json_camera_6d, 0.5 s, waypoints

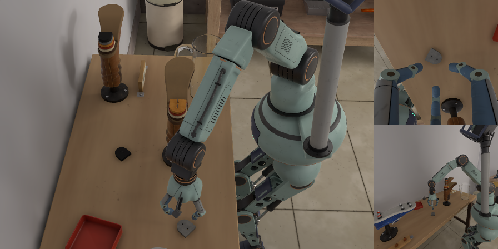R -6 233 1200, -2 67 74, -73 -51 45, 60, tips 0 -38 146, 33 19 147, -33 19 147. Base. Camera 1144, 1 -67 -74
{"arm": {"position": [-0.006, 0.233, 1.200], "rotation": [-0.685, 0.532, -0.497, -0.728, -0.515, 0.452], "gripper": 0.060, "thumb": [0.000, -0.038, 0.146], "index": [0.033, 0.019, 0.147], "middle": [-0.033, 0.019, 0.147]}, "base": [0.000, 0.000, 0.000]}

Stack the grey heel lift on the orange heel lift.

{"arm": {"position": [-0.004, 0.293, 1.253], "rotation": [-0.698, 0.523, -0.489, -0.716, -0.524, 0.461], "gripper": 0.061, "thumb": [0.000, -0.038, 0.146], "index": [0.033, 0.019, 0.147], "middle": [-0.033, 0.019, 0.147]}, "base": [0.000, 0.000, 0.000]}
